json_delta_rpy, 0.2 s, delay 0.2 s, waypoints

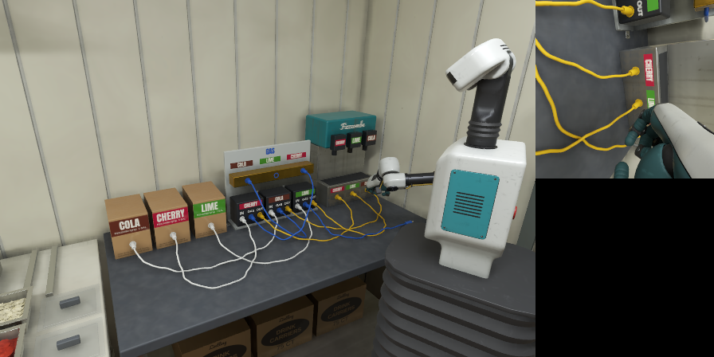R 357 -553 134, -25 -58 -77, 97 -19 -17, 11, tips 17 28 106, 18 65 108, 7 44 74, -10 41 66, -21 39 60. Base. Camera -40 924 753, 53 -77 -35, -82 -57 0

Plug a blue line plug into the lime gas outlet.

{"arm": {"position": {"x": -58.3, "y": -21.4, "z": -31.4}, "rotation": {"roll": -5.6, "pitch": -6.0, "yaw": -12.4}, "grip": 0.13, "thumb": {"thumb_x": 0.2, "thumb_y": 0.1, "thumb_z": 0.5}, "middle": {"middle_x": 0.0, "middle_y": 0.0, "middle_z": 0.2}, "ring": {"ring_x": 0.0, "ring_y": 0.0, "ring_z": -0.4}, "little": {"little_x": 0.4, "little_y": 0.5, "little_z": -0.4}}, "base": {"forward": -0.3, "left": 0.1, "turn_left": 0.0}}
